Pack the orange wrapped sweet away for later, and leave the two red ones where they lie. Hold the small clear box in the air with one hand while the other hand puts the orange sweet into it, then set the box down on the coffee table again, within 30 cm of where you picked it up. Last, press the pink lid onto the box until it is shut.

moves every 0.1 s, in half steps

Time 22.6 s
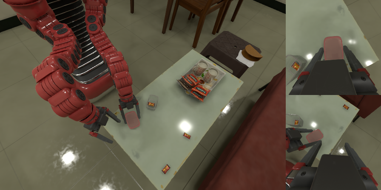C560 R485643287545588488474500404080e435595340 L502674312519586453407500463068e468628386

L524424540500538500500
L544438550500542500500
L557454557502544501500
L566470562502546501500
L569480565501546502500
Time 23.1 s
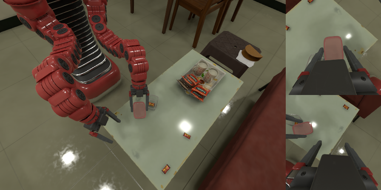C560 R485643287545588488473500404080e435595340 L512663322504587450400501493068e484623394

L571488565499546502500
L571490565499544502500
L566492562500542500500
L559494556500536500500
L544498543500524500500
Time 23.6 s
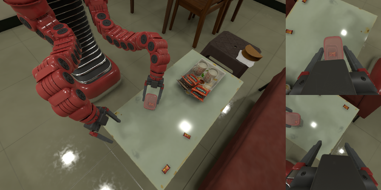C560 R485643287545588488473500404080e435595340 L527662334489587451403500523068e502618403

L533504532500512500500
L518506517
hold
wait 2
L499498502
hold
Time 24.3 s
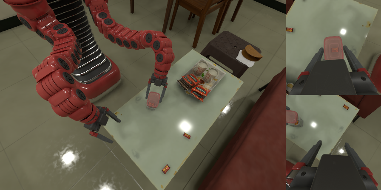C560 R485643287545588488474500404080e435595340 L530663337487587452403500526068e507617405

hold
L499508498
L497518497500498500500
L497524497
L496524499
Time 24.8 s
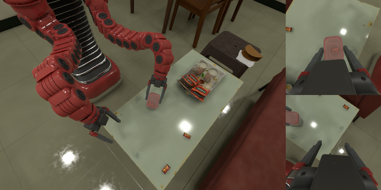C560 R485643287545588488473500404080e435595340 L530665337487587452403500525068e506619405

L498520501
L498518501
L499510502
L499506502
R499498502
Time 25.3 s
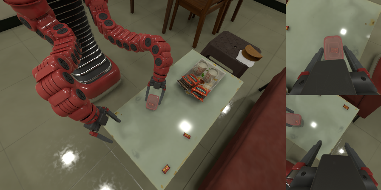C560 R485643288545588488474500404080e435595340 L530669337487587452403500525068e506621405

hold
hold
L499500502500500500512
hold
hold
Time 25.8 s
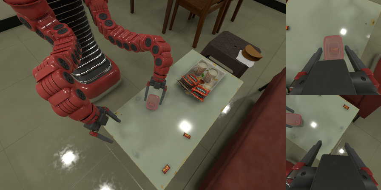C560 R485643288545588488474500404080e435595340 L530669337487587452403500525080e506621405

hold
hold
L498484499507500498500
L499474498513500497500
L497470495518500495500
L497480495520500495500
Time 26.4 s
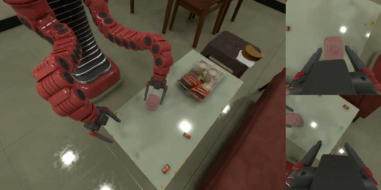C560 R485643288545588488473500404080e435595340 L530666336488589457403500525080e505615402

L497488495522500496500
L498492499518500495500
hold
L500496508
L499496504501500498468
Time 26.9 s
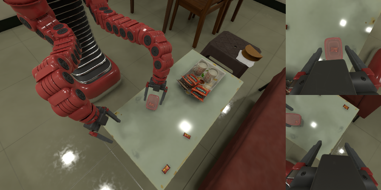C560 R484643287545588488473500404080e435595340 L529665335491594467403500526080e504599397

R499498502
hold
L497498503
hold
L497504503
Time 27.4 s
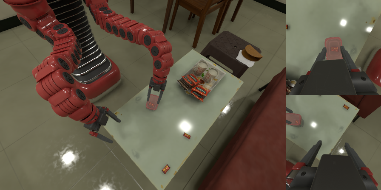C560 R485643288545588488474500404080e435596340 L530665336492594467403500526048e503600397

L497512503e504526501
L497520503e506532500
L499522504e506532502
L498520501e504520501
L499528502e504522499
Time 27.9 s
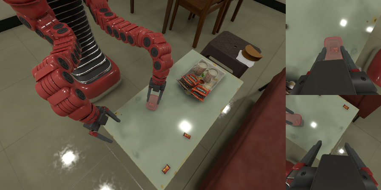C560 R484643288545588488473500404080e435596340 L530667336492594466403501526048e504605397

R502500501 L498530501
hold
hold
hold
hold
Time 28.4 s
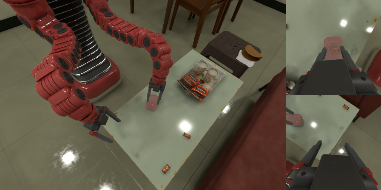C560 R484643288545588488474500404080e435595340 L530667336492594466403501526048e504606397

L499522502
L499494504
L500460508502500501520
L503422519
L506390531498500499528
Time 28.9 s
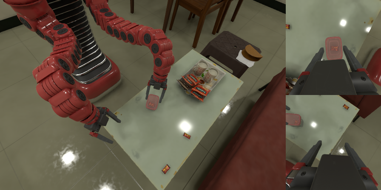C560 R485643287545588488473500404080e435595340 L530660337491594467403500526074e504603398

L508392539
L508412539
L507442527500500500500
hold
hold
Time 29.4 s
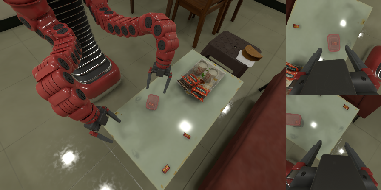C560 R485643288545588488474500404080e435595340 L531646343492594466403501526080e505595401

L499496502
hold
hold
hold
hold
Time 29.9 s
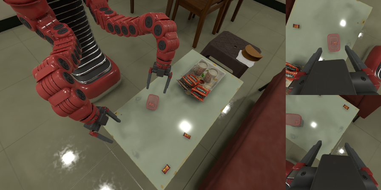C560 R485643288545588488473500404080e435595340 L531646343492594466403501526080e505594401

hold
hold
hold
hold
hold
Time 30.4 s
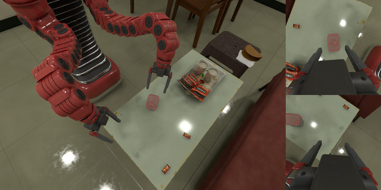C560 R485643288545588488473500404080e435595340 L531646343492594466403501526080e505594401

done
